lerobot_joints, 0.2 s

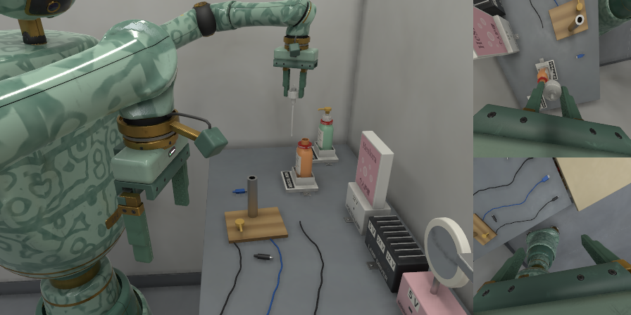R joints 118 52 -91 120 -112 119 -152, 401 -216 344, 0 0 -100, 0 -100 0, 110. L joints 130 61 -117 84 143 -114 137, 502 426 332, -1 -1 -100, -98 18 1, 32. Torso joints 317. Base. Camera 599 -565 637, -23 86 -46, 97 25 -3
{"right_j1.pos": 118.1, "right_j2.pos": 52.3, "right_j3.pos": -91.1, "right_j4.pos": 119.9, "right_j5.pos": -112.4, "right_j6.pos": 119.4, "right_j7.pos": -152.0, "right_grip.pos": 100, "left_j1.pos": 129.9, "left_j2.pos": 60.6, "left_j3.pos": -117.2, "left_j4.pos": 84.2, "left_j5.pos": 143.3, "left_j6.pos": -114.2, "left_j7.pos": 137.4, "left_grip.pos": 29, "t1.pos": 317.3, "forward.pos": 0.0, "left.pos": 0.0, "turn_left.pos": 0.0}

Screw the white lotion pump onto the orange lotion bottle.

{"right_j1.pos": 118.1, "right_j2.pos": 52.3, "right_j3.pos": -91.1, "right_j4.pos": 119.9, "right_j5.pos": -112.4, "right_j6.pos": 119.4, "right_j7.pos": -152.0, "right_grip.pos": 100, "left_j1.pos": 128.0, "left_j2.pos": 58.4, "left_j3.pos": -118.9, "left_j4.pos": 73.4, "left_j5.pos": 141.8, "left_j6.pos": -112.5, "left_j7.pos": 143.0, "left_grip.pos": 20, "t1.pos": 317.3, "forward.pos": 0.0, "left.pos": 0.0, "turn_left.pos": 0.0}
